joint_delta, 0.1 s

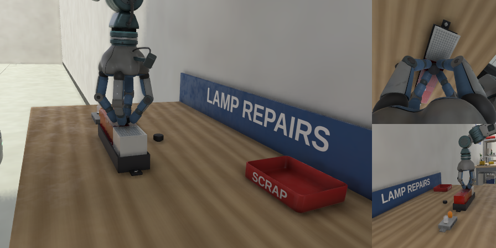R joints 55 -59 0 115 -1 65 -152, 465 -110 949, 0 0 -100, -92 39 0, 23, tips 0 -21 157, 21 0 157, 0 21 158, -21 0 158. Torso joints 527. Base. Camera 340 -815 1130, 36 90 -27, 93 -36 5

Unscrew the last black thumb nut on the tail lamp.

R482523490512500498675507t500495500i505500500m500505500r495500500 B500500500
